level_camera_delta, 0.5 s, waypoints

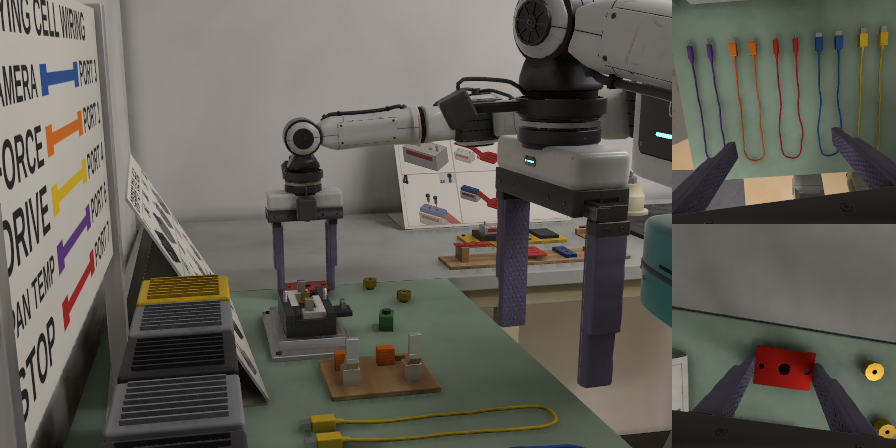R -59 398 1328, 0 100 0, 98 0 18, 76. L 176 239 627, 0 100 0, -24 0 97, 128. Base. Camera 420, 0 21 98, 100 2 0

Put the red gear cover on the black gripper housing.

R502439444500501500489 B500500500
